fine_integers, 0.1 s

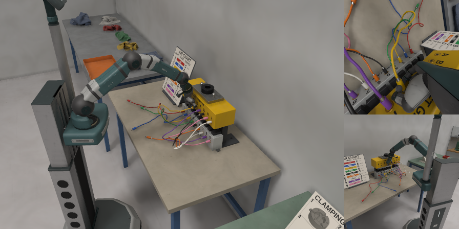R 665 301 1011, 61 -34 -71, -23 78 -58, 1, tips 23 36 104, 18 58 108, 7 45 62. Base. Camera 516 -1315 2060, 0 83 -56, 100 0 -1
66548,30113,101145,-5560,24175,-6856,78,2335,3577,10437,1836,5833,10841,656,4478,6235,0,0,0

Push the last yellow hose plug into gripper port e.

67865,30577,101700,-5367,24117,-6738,0,2061,5456,9403,2355,3773,9395,662,4472,6239,18,0,1
